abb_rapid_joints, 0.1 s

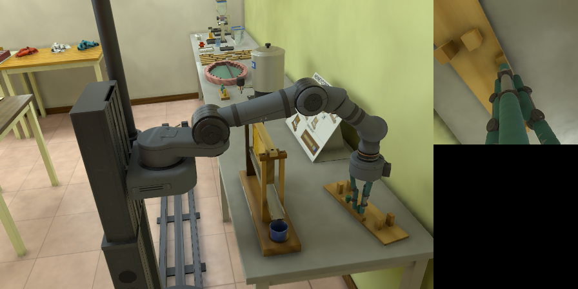R joints 14 -12 70 60 -15 57 42, 697 -51 52, 1 0 -100, -86 -51 -1, 17. Torso joints 811. Base. Camera 165 -961 865, 6 87 -49, 99 -11 -7
MoveAbsJ [14.1,-12.5,70.4,60.0,-15.1,57.4,42.4], vmax, fine, tool0;
g_MoveTo 17.4;
Set_torso [810.8];
Set_base [0.0,0.0,0.0];

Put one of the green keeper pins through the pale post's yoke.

MoveAbsJ [14.1,-12.5,69.8,60.3,-15.2,57.8,42.2], vmax, fine, tool0;
g_MoveTo 9.6;
